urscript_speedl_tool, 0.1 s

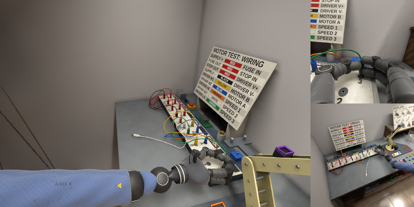R 262 465 426, 94 3 33, 33 -1 -94, 0, tips 0 -14 159, 15 5 161, -15 11 161. Base. Camera 538, 0 47 88, 100 0 0

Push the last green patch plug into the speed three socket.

speedl(in_tool([-0.026, 0.003, 0.001, 0.00, 0.00, 0.00]), a=5)
rq_move(255)
set_thumb([0.000, 0.000, 0.000])
set_index([0.000, 0.000, 0.000])
set_middle([0.000, 0.000, 0.000])
set_base([0.000, 0.000, 0.00])
